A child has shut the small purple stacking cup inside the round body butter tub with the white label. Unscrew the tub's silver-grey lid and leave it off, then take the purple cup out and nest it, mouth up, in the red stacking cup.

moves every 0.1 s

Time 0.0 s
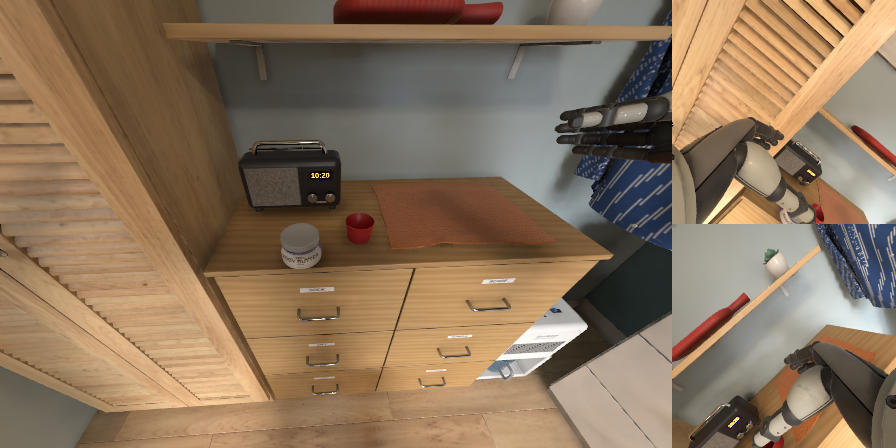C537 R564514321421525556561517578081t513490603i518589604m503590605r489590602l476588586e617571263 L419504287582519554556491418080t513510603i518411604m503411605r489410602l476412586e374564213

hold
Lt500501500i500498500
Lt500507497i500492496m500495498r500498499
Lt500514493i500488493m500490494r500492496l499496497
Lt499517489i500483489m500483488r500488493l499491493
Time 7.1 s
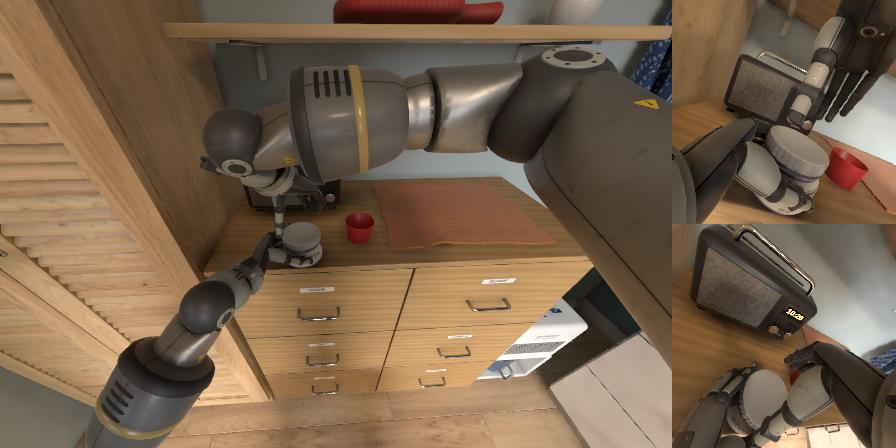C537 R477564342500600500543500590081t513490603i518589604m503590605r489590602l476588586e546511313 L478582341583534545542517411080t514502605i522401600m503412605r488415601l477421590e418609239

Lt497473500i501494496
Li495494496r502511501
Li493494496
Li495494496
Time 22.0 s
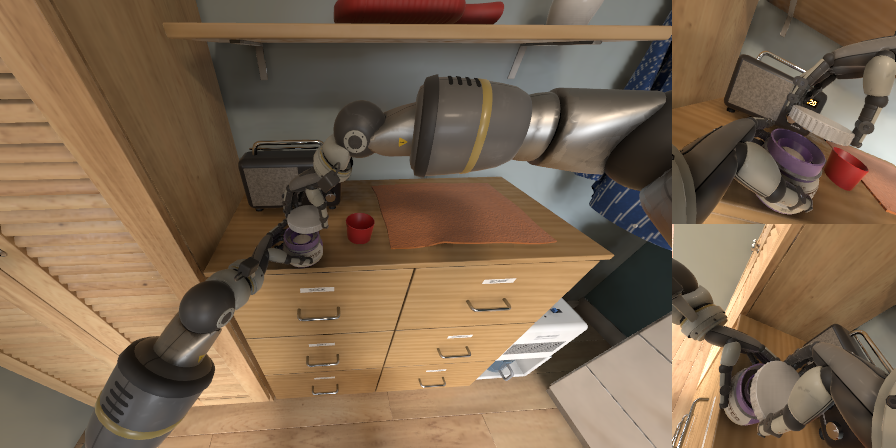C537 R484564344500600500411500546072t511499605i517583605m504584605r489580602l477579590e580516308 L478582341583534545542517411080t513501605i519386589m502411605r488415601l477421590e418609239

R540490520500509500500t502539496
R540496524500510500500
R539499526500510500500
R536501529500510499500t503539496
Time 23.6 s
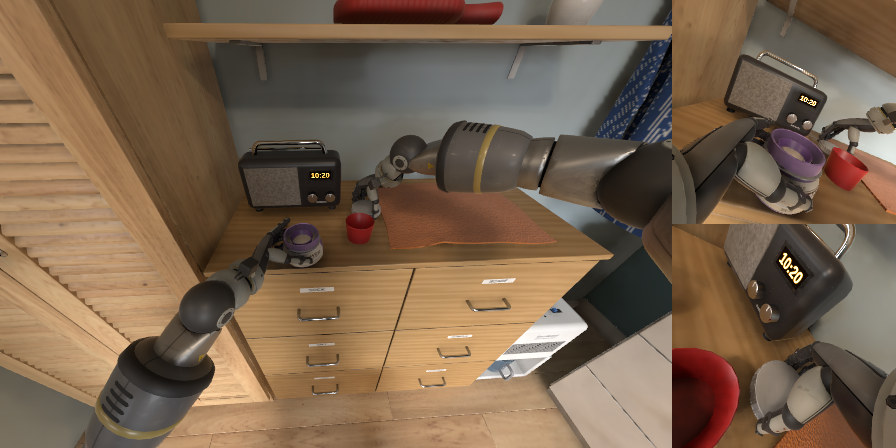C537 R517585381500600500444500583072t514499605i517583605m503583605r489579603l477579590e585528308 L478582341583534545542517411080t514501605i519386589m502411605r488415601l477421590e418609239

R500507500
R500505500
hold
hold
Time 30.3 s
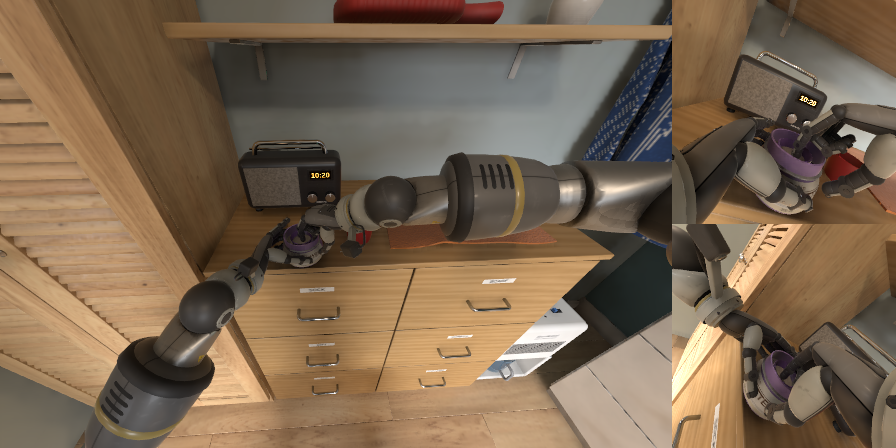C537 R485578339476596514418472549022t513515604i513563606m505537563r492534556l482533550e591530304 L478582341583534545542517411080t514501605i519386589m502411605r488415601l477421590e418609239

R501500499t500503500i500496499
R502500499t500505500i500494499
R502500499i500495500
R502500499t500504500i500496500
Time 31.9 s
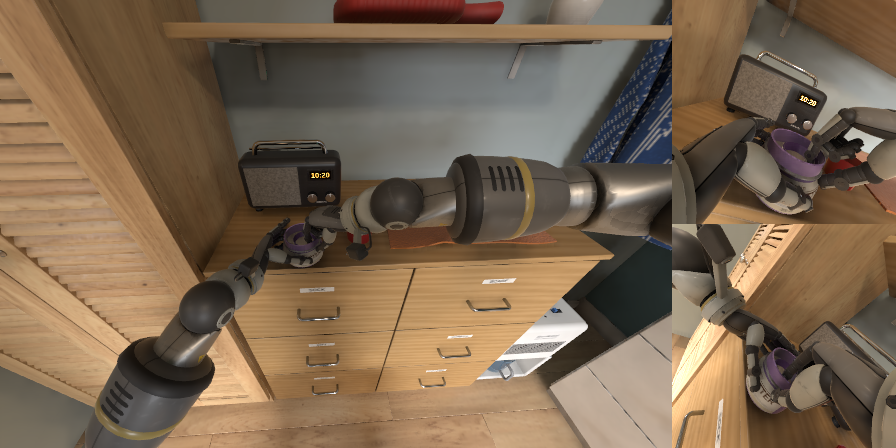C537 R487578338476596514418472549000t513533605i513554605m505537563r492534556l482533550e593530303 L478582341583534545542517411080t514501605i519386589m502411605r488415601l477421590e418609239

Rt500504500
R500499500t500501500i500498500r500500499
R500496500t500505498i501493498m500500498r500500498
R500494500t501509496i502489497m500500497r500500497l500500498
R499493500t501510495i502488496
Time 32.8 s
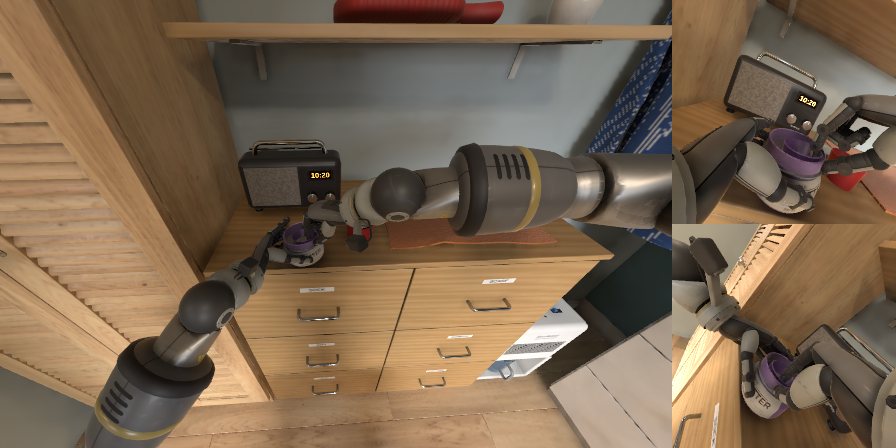C537 R487574338476596514418472549000t514537603i513551605m506537558r492534551l483533547e593528303 L478582341583534545542517411080t515501605i519386589m503412605r489415601l477421590e418609239

R499490501r500500498l500500498
R498488501m500500497r500500498
R497486502r500500498l500500498e497487500
R496482502t501507497m500500498r500501498
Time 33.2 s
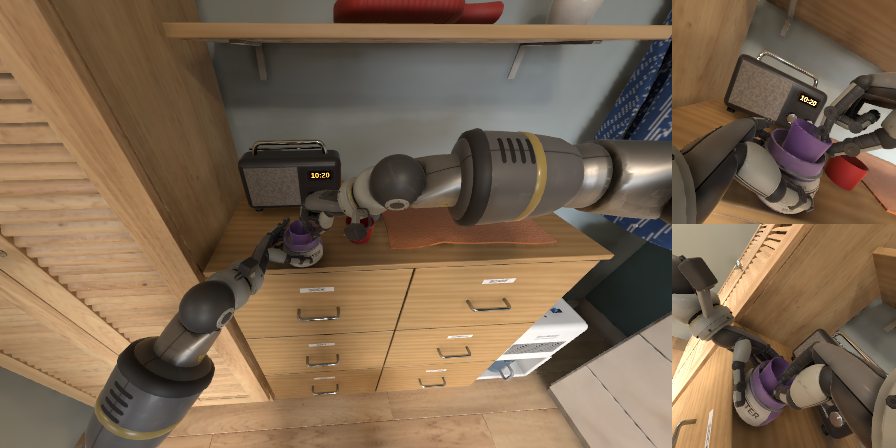C537 R486569338476596514418472549000t513537603i514549604m506537555r492533549l482533545e592524303 L478582341583534545542516411080t514501605i519386589m503412605r489415601l477421590e418609239

R496476502m500501498l500501499
R497471502l500501499
R498474501
R499486500
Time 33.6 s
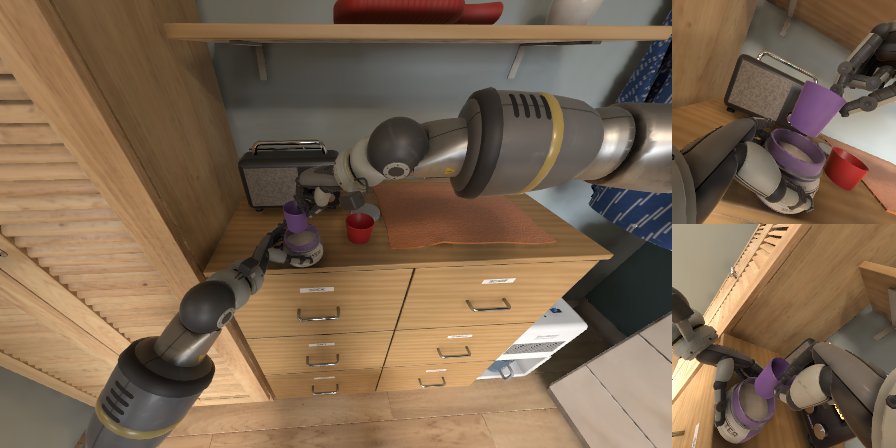C537 R484558339476596514418472549000t513538603i514549604m506538553r492534548l482534543e591517303 L478582341583534545542517411080t514501605i519386589m503411605r489415601l477421590e418609240

Rr499501499l500501499
hold
hold
R513499507500503500500 Lt498486501i500498498m501510501r501506501e504502500
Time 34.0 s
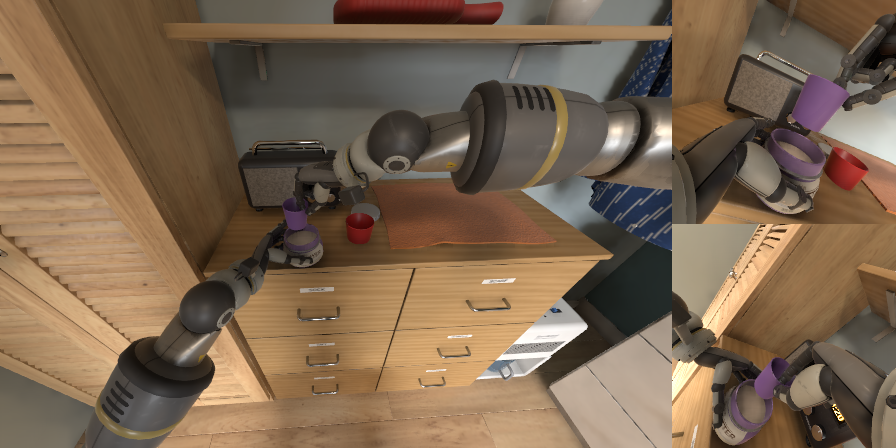C537 R485557339476596514418472550000t513538603i514549604m506538553r491535547l482535542e592517302 L478582341583534545542517411080t514501605i519386589m503411605r489415601l477421590e418609239

R526498513500506500500 L500499500t500499500i500499500m500501500r500501500l500499500
R532499516500507500500 Lt500501500m500499500r500499500e508503498
R530500515500508500500 L500498500
R530503515500508500500 Lt500500501i500499499m500499500r500499500l500499499
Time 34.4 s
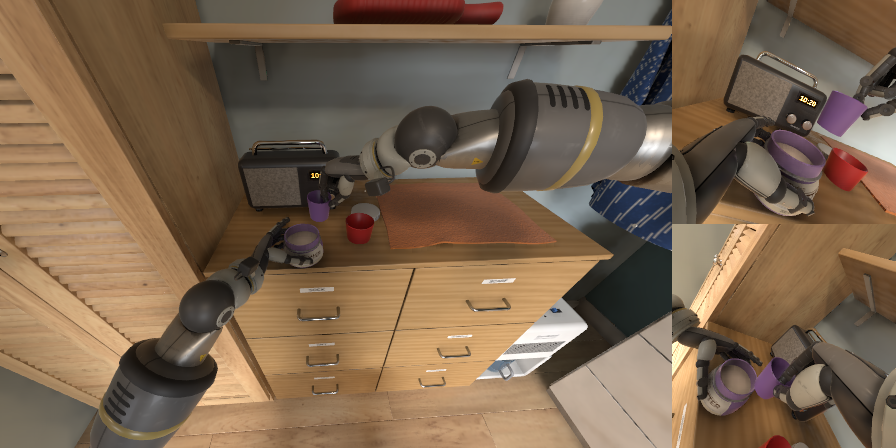C537 R496557346478596517423472557000t513537603i514549604m506538553r491535547l482535542e598518298 L478582341583534545542517411080t514504605i519386589m502410605r488414601l477420590e420610239

R530505516500507500500 L500499500i500498498r500499500l500498499
R529506516500507500500e513502489 L500497500t500504499i500498498m500496498r500495500l500496498
R527507514500507500500 L500494499t500514494i499503502m500493496r501489497l500492496
R523506511500506500500 L499491498t499516492i499505503m501490494r501488495l500487491e503501503
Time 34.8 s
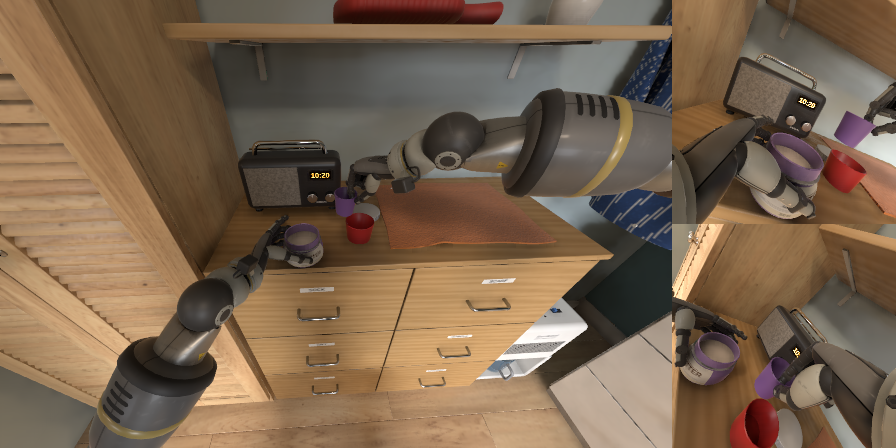C537 R509559353479596519430472566000t513538603i514549604m506538553r491535547l482535542e604520293 L478580341583534545542517411080t514508604i519385588m502407603r488408601l477416588e420610240

R519507509500505500500 L498488497t501516492i499504502m501489493r501488493l499485489
R511504506t502507498r500501500 L497484494t499512492i499501499m501490492r501493495l498487488
L494481492t498507495i499500499m500493495r500493494
L487483491t499504496i499501500
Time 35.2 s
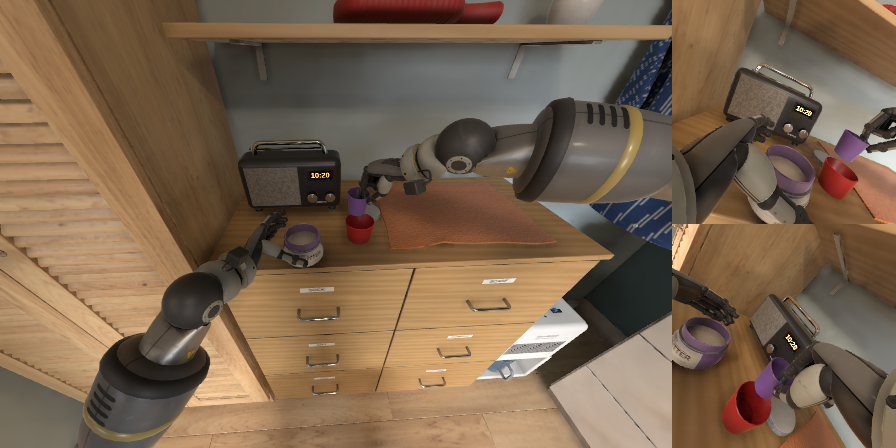C537 R514561355480596520433472569000t514537603i514549604m506538553r491536547l482535542e607521291 L477573339583534545542517411080t513526594i518389589m503394595r490396594l476401576e419609241

L482487493i500502502
L487493496i500503503
Li500503503
Li500503502
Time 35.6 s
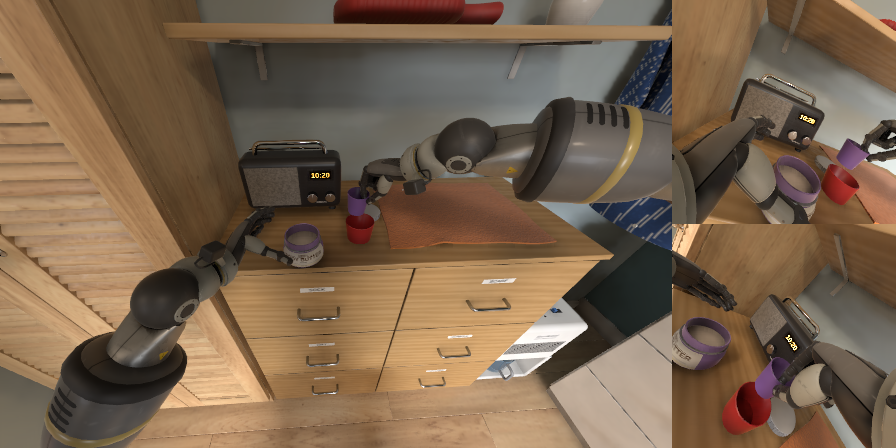C537 R514561355480596520433472569000t514537603i514549604m506538553r491536547l482535542e607521291 L472570337583534545542517411080t513527592i518392592m503393594r489393591l475400576e414607240

hold
R500501500499500499500
R502507501496500496500
R505514502494500493500
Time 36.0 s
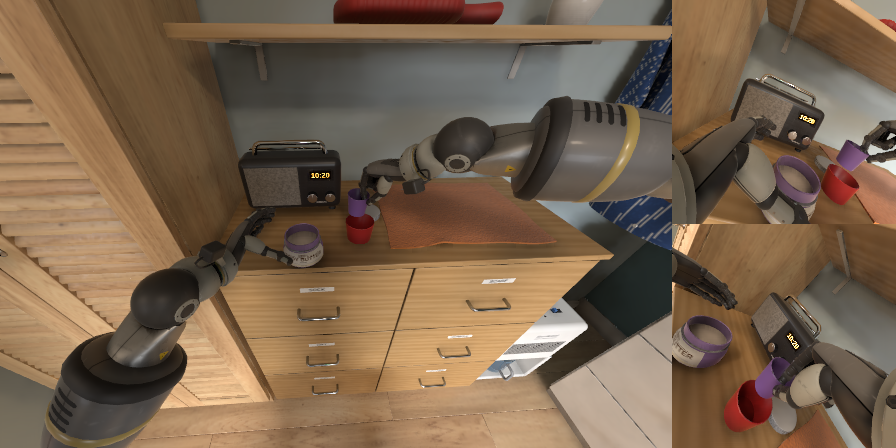C537 R515562355483597517432476569000t514537603i514549604m506538553r491536547l482535542e606521292 L472570337583534545542517411080t513527592i518394593m503393594r489393591l475400575e414607240

R504519502494500494500
R502521501496500496500
R500521501
R500519500
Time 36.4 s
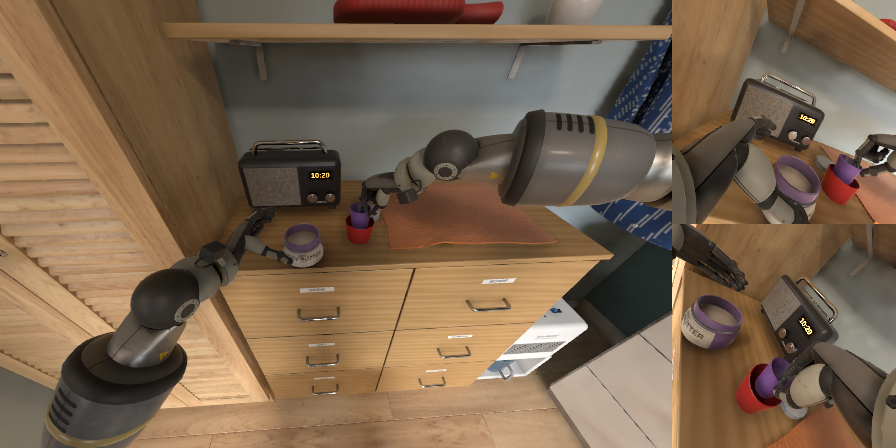C537 R516571356489599511431485570000t514537603i514549604m506538553r491536547l482535542e604523294 L472570337583534545542517411080t513527592i518394593m503393594r489393591l475399575e414607240

R500515500
R500511500
R500510500e499501501
R500508500
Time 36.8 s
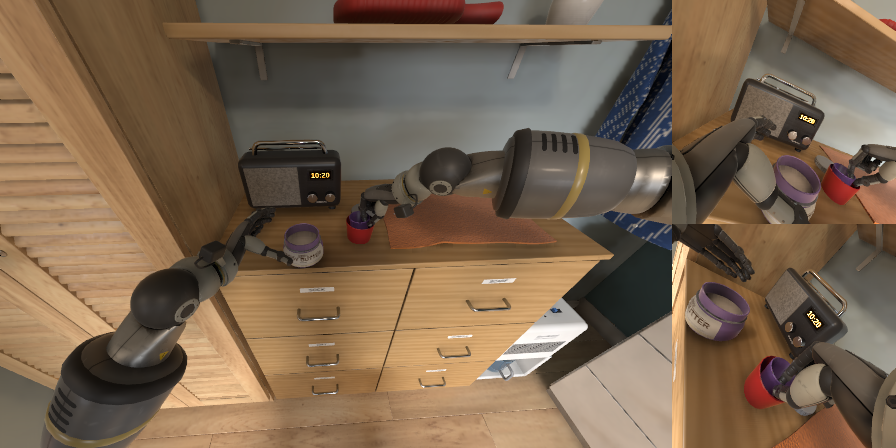C537 R516577356489599511431484570000t514538603i514549604m506538553r491536547l482535542e604525295 L472570337583534545542517411080t513527592i518394593m503393594r489393591l475399575e414607240

hold
R500501500
Rt502505498i501494498
Rt501502499i500497499l500500501
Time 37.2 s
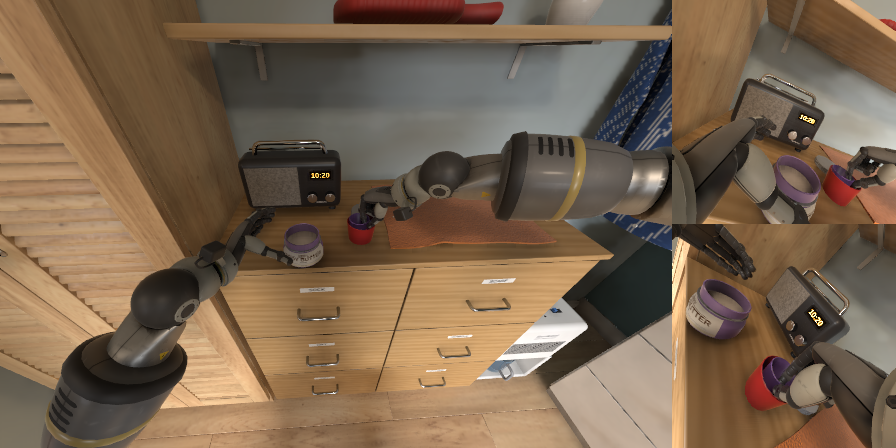C537 R516578356489599511431484570000t514538603i514549604m506538553r491536547l482535542e604525295 L472570337583534545542517411080t513527592i518394593m503393594r489393591l475399575e414607240

Rt501500500i500499500m500500501
Rt500501500i500499500m500500501
Rt499500500i500500499m500500499l500500499
Rt500499500i500500499m500500499
Ri500501500
Rt500498500
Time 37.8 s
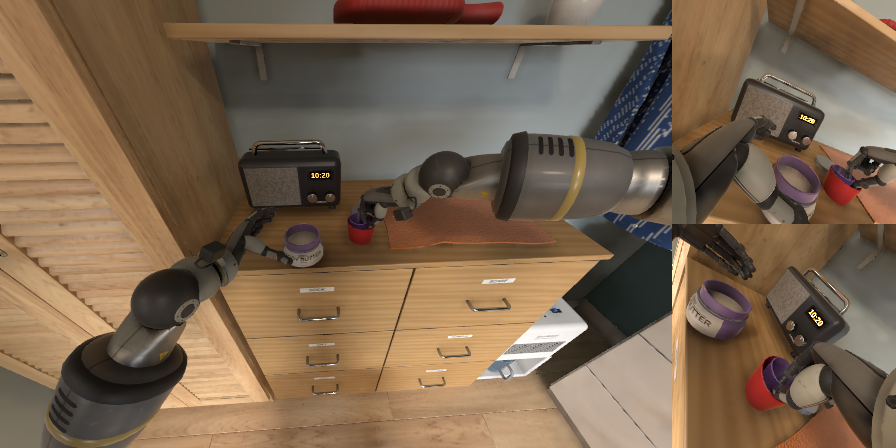C537 R516578356489599511431484570000t514537603i514550604m506538552r491536547l481535542e604525295 L472570337583534545542517411080t513527592i518394593m503393594r489393591l475399574e414607240

Rt500496500i500503500
Rt500494500i500503500
Rt500494500i500502500
Ri500499500
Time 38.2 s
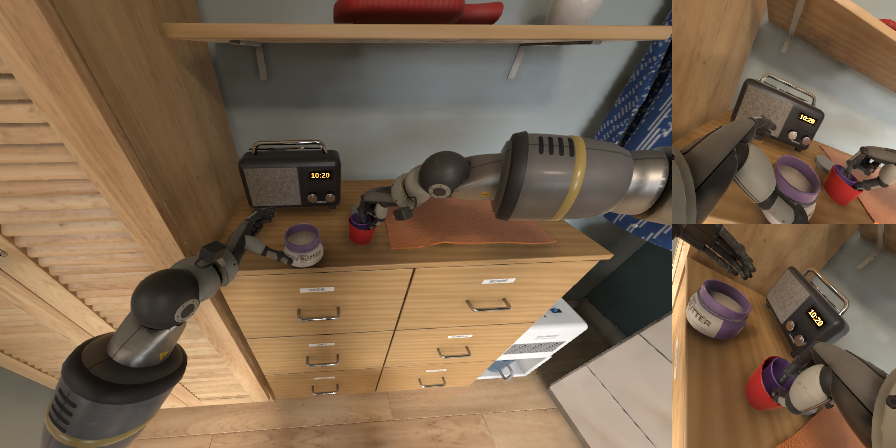C537 R516578356489599511431484570000t514533603i514553604m506538552r491536547l481535542e604525295 L472570337583534545542517411080t513527592i518394593m503393594r489393591l475399574e414607240

Rt500496501
R499500501i500497500
Rt501497501
R499498501t501498501
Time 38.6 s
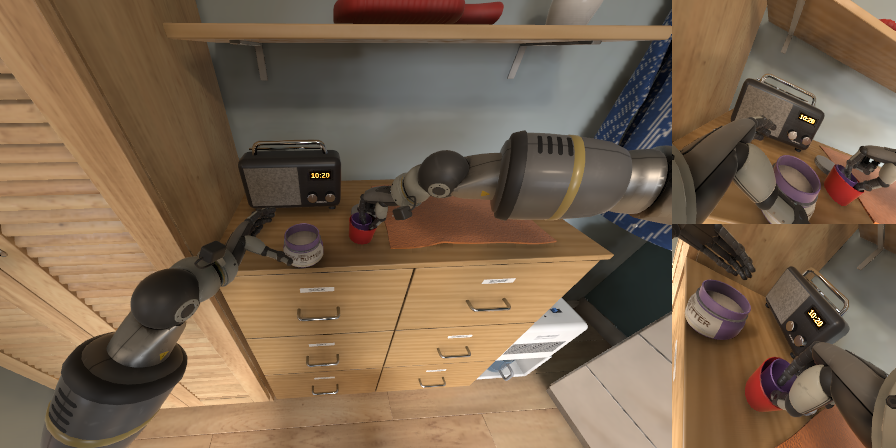C537 R516578356489599511431484570001t513530603i514551604m506538552r491536547l481535542e603525295 L472570337583534545542517411080t513527592i518394593m503393594r489393591l475399574e414607240

R500496500t501499501
R500492500
R501488499t500501500
R501484498t500502500m500500501l501500501
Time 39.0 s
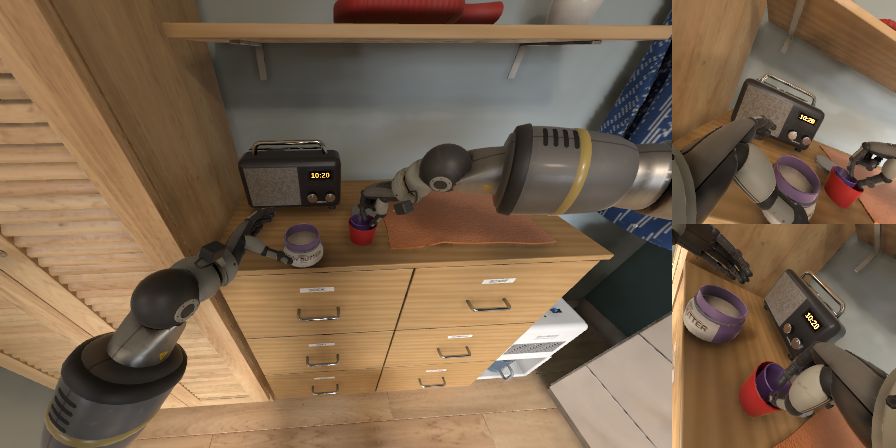C537 R516574356489599511431484570002t514529604i514550604m506538552r491536547l481535542e604524294 L472570337583534545542517411080t513527592i518394593m503393594r489393591l475399574e414607240

R502480498t499498500i500502501m500500503r500500502l501499503
R503474497502500502500t499495500i500503501m500499504r500498505l501497503
R505469494504500505500i499503500m500499507r500499503l500499503
R508468490505500505500t499496500i499502500m500500504r500499505l501498503
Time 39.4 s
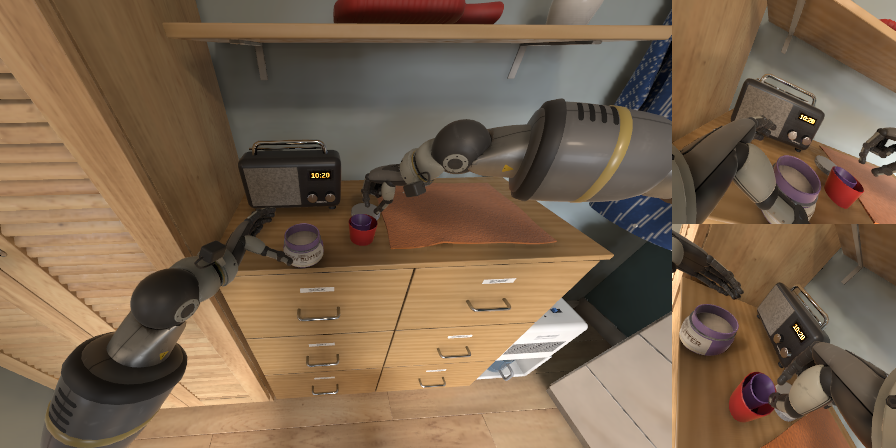C537 R517563354486598514431480570006t513526604i513553605m506537557r491535551l482533545e607521291 L472570337583534545542517411080t513527592i518394593m503393594r489393591l475399574e414607240

R511471486505500505500m500500503r500499504l500500504e516494480
R512473483505500505500m500500502r500499504
R514476481505500505500r500500502l500500502 L500500500
R515480481504500504500m499500502r500500501
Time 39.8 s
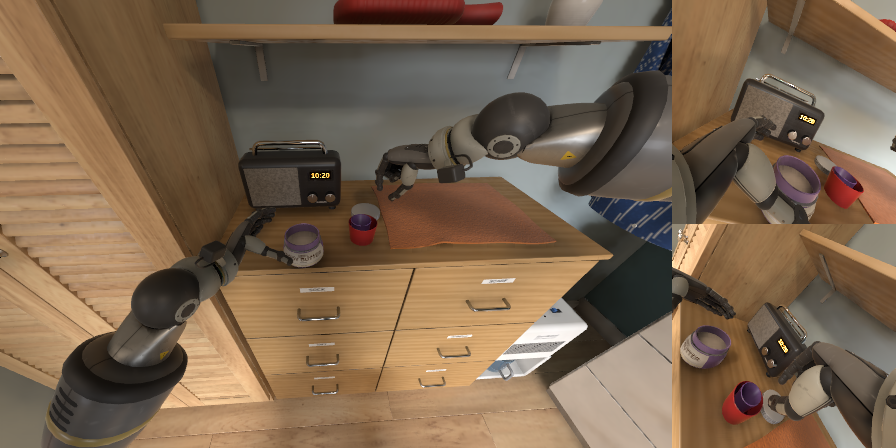C537 R522551348479595522433469568008t513524604i513554605m506536560r491534555l482533549e615520282 L472570337583534545542517411080t513527592i518394593m503393594r489393591l475399574e414607240

R513484483503500503500m499500502l501500501
R507491490
R502498497m500500501
hold
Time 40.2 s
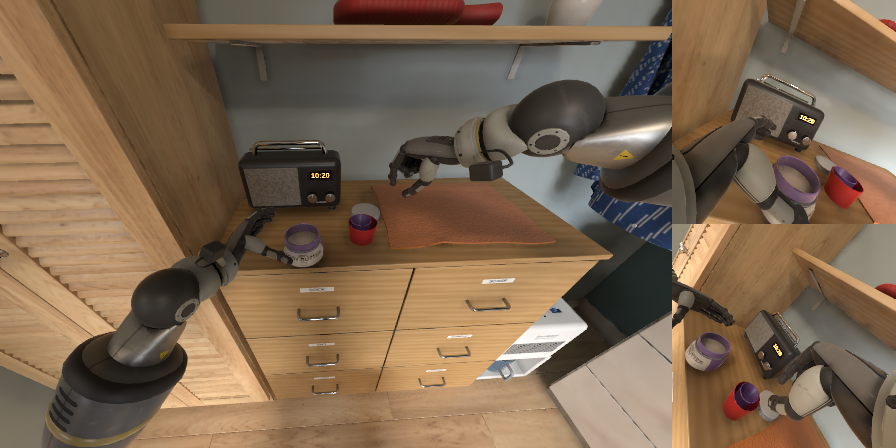C537 R526547343476594525434466567008t513524604i513554605m505536562r492534555l482533550e619520276 L472570337583534545542517411080t513527592i518394593m503393594r489393591l475399574e414607240

R500500500
hold
hold
hold
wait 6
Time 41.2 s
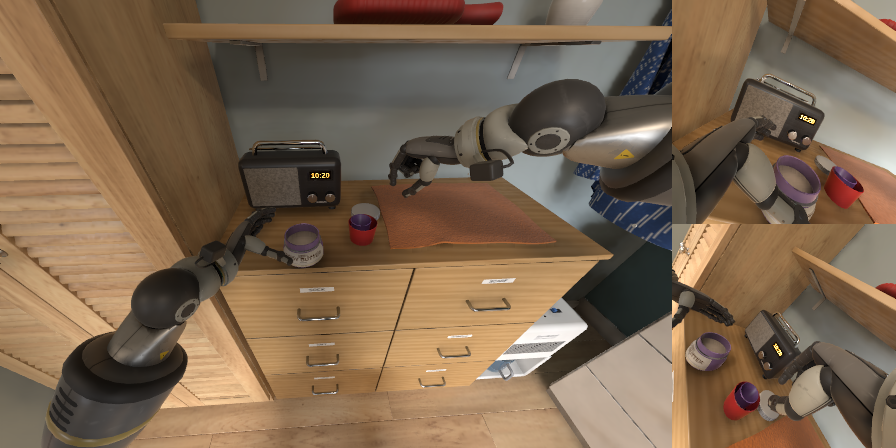C537 R526547343476594525434466567008t513524604i513554605m505536562r492534555l482533550e619520276 L472570337583534545542517411080t513527592i518394593m503393594r489393591l475399574e414607240

hold
hold
hold
hold
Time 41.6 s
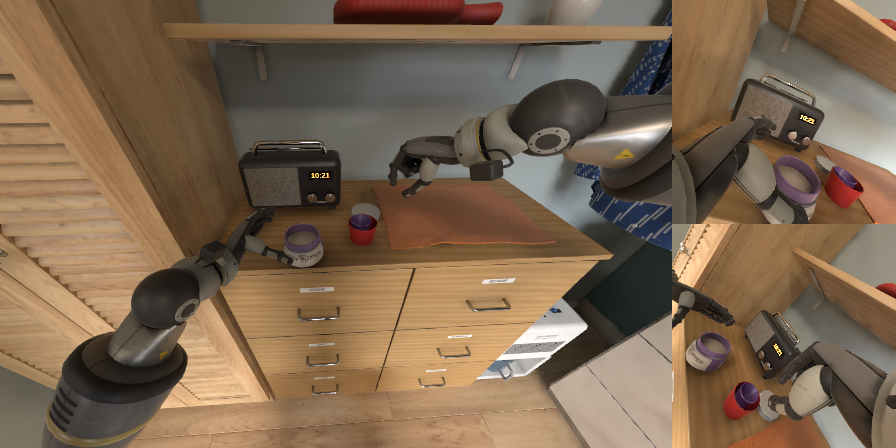C537 R526547343476594525434466567008t513524604i513554605m505536562r492534555l482533550e619520276 L472570337583534545542517411080t513527592i518394593m503393594r489393591l475399574e414607240

done
